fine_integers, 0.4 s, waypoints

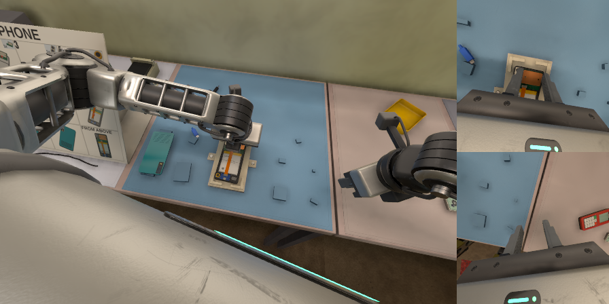R 361 -167 93, 30 5 -95, 62 -77 15, 40. L 398 115 32, 37 5 -93, 15 -99 0, 38. Base. Head 22 60. Camera 102 25 502, 46 19 -87, 38 -93 0
36090,-16717,9318,28645,10541,4701,4000,39770,11471,3224,-30530,-2325,-5888,3850,0,0,0,3844,10471

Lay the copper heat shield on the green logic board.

36114,-16712,9304,28645,10540,4699,4000,39781,11479,3255,-30533,-2327,-5883,5350,36,59,3,3821,10460
